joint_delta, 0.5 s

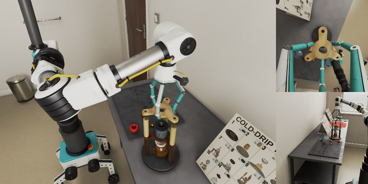R joints 141 77 -120 79 -84 108 15, 473 -539 1059, -2 0 -100, -97 24 2, 73, tips 0 -39 198, 37 24 199, -39 24 199. Torso joints 288. Base. Camera 230 -982 1497, 25 78 -57, 94 -34 -5

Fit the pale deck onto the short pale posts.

R486504497503499489504485t500519497i463485490m536483491
